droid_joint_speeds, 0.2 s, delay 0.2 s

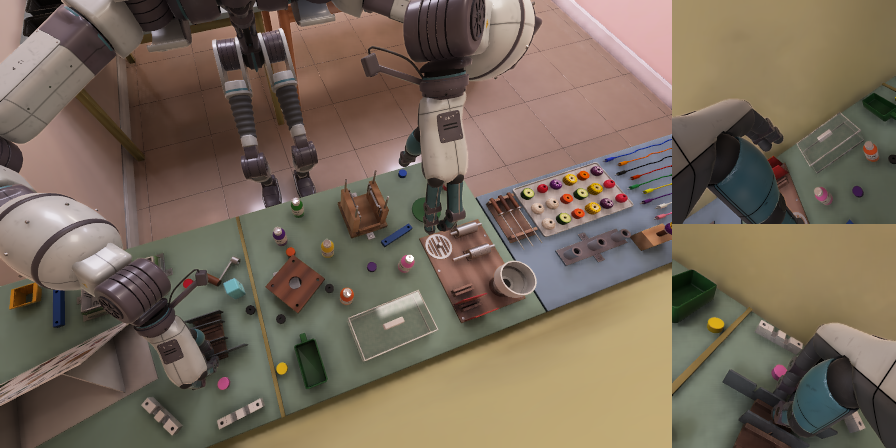R joints 114 51 -87 96 55 -58 50, 868 -253 37, -1 0 -100, 100 6 -1, 0, tips 22 47 153, 30 66 155, 6 67 155. L joints 110 55 -51 118 63 -97 52, 724 238 300, 0 0 -100, -100 0 0, 119, tips 22 14 152, 30 -130 154, 6 -130 154. Torso joints 292. Base. Camera 957 14 767, -41 12 -91, 27 96 0

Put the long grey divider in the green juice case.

[0.16, 0.11, 0.12, 0.21, 0.17, -0.26, -0.05, 1.00, 0.000, 0.000, 0.000, -0.003, -0.007, 0.001, 0.000, 0.000, 0.000, -0.01, 0.00, -0.01, 0.00, -0.01, 0.01, 0.00, 0.00, 0.000, 0.000, 0.000, 0.000, 0.000, 0.000, 0.000, 0.000, 0.000, 0.006, 0.000, 0.000, 0.00]
